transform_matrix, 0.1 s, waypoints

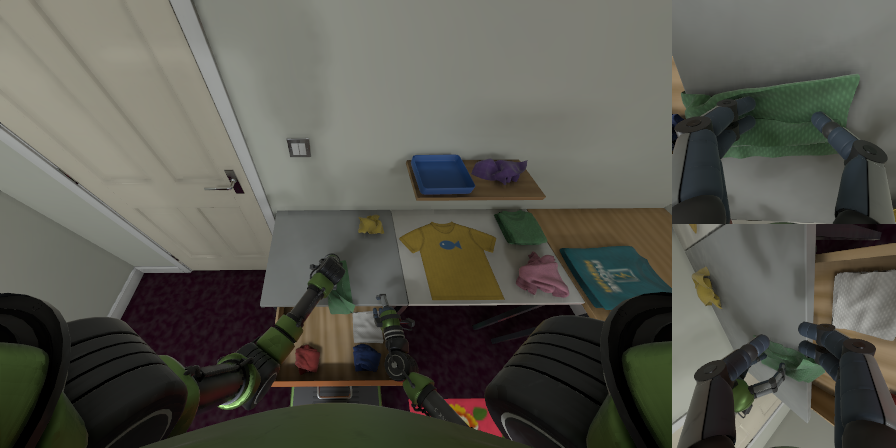R 336 -160 881, 66 11 -74, -75 2 -66, 31, tips 0 -25 146, 12 24 147, -12 23 146. L 469 15 818, -1 0 -100, 100 -2 -1, 62, tips 0 40 146, 12 -39 147, -12 -40 146. Base. Head 0 55. Camera 103 -1 1741, 57 0 -82, 0 -100 0
right matrix: 0.056 -0.747 0.663 0.336 -0.993 0.024 0.112 -0.160 -0.099 -0.665 -0.741 0.881; gripper: 0.031; thumb: 0.000 -0.025 0.146; index: 0.012 0.024 0.147; middle: -0.012 0.023 0.146
left matrix: 0.019 1.000 -0.008 0.469 1.000 -0.019 0.001 0.015 0.001 -0.008 -1.000 0.818; gripper: 0.062; thumb: 0.000 0.040 0.146; index: 0.012 -0.039 0.147; middle: -0.012 -0.040 0.146
base: 0.000 0.000 0.000
head: -0.001 0.959

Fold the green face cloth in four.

right matrix: 0.057 -0.746 0.663 0.336 -0.993 0.024 0.112 -0.160 -0.099 -0.665 -0.740 0.881; thumb: 0.000 -0.026 0.146; middle: -0.012 0.024 0.146
left matrix: 0.011 1.000 -0.012 0.469 1.000 -0.011 0.003 0.016 0.003 -0.013 -1.000 0.817; gripper: 0.064; thumb: 0.000 0.041 0.145; index: 0.012 -0.038 0.147; middle: -0.012 -0.040 0.147
head: -0.007 0.961
